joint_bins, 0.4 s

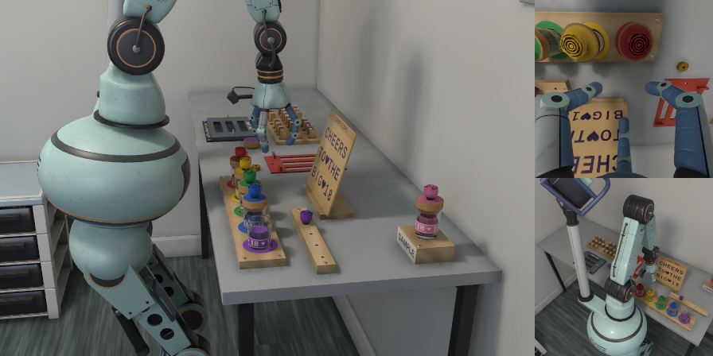R joints -3 15 144 9 12 -66, 283 24 134, 4 4 -100, 50 86 5, 70, tips 0 -43 146, 37 21 147, -37 21 147. Torso joints 290. Base. Camera 37 -1360 594, 16 92 -37, 99 -17 1

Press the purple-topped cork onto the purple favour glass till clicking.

64 142 107 74 137 243 125 128 128 128 128 128 128 128 128 128 128 128 128 128
